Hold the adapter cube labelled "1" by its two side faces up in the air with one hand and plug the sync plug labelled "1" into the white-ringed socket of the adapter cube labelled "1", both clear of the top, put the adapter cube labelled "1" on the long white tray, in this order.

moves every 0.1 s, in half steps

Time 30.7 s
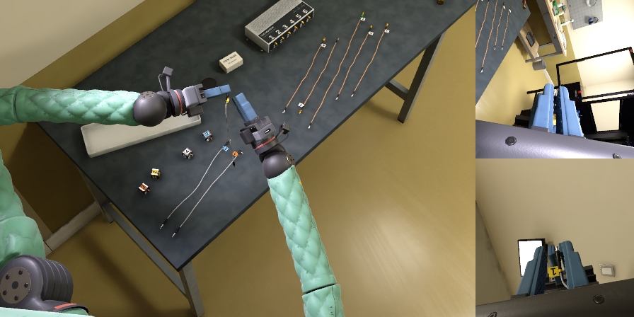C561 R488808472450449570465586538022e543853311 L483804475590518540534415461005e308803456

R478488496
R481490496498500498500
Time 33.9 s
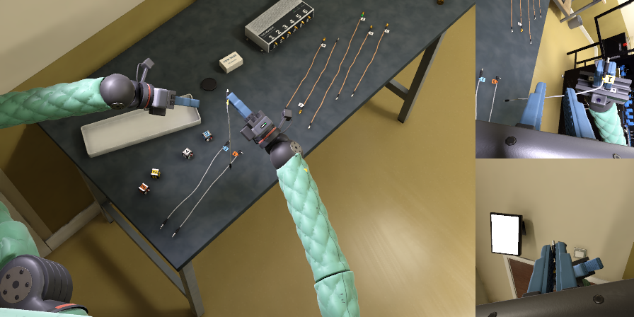C561 R483805470430462560490589545005e549834313 L460818471584553514550436442023e291809443

R499492488512490465500e506418519 L449566477507538548500
R501492488512490463500e502418522 L448564479507538548500
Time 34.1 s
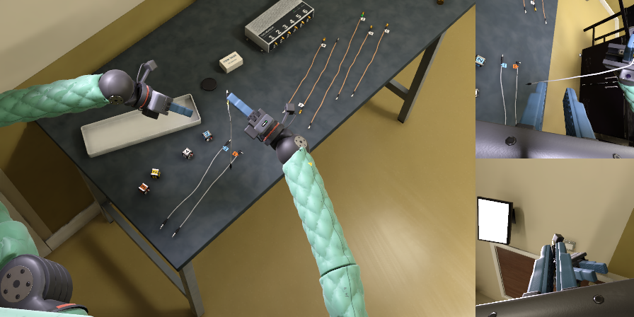C561 R483804470423469556500587549005e550826314 L454825469575566505552446434023e290808443

R499494488514488460500e496422521 L452566479507536548500
R501494488516488456500e492422523 L456568480507538550500
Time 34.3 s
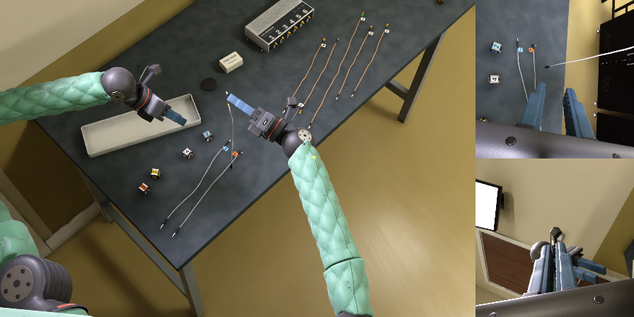C561 R483804469417478551510584554005e551817315 L449832467563578497550456425023e291808444

R501492486515486452500 L460570482507538550500
R503494486515486448500 L464570482507536548500
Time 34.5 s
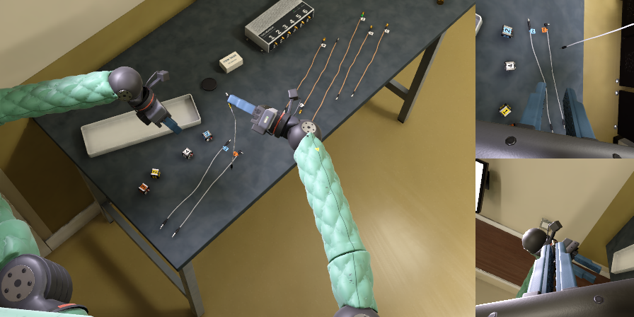C561 R484804468411491546522578559005e551808316 L445840466548587491546467418023e295806446

R501494486519486446500 L466570483509536547500
R503494486519486446500 L466570483509538547504
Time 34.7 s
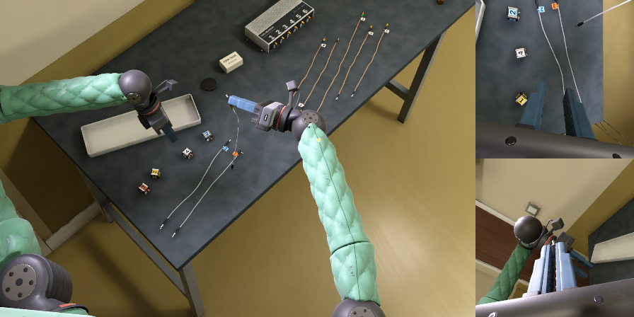C561 R484804466409505541533567566005e550799317 L442848464531594488539476411023e299805450

R505494485519486446500 L466568485509536547500
R507494485518484444500e470414523 L466568485509536547512
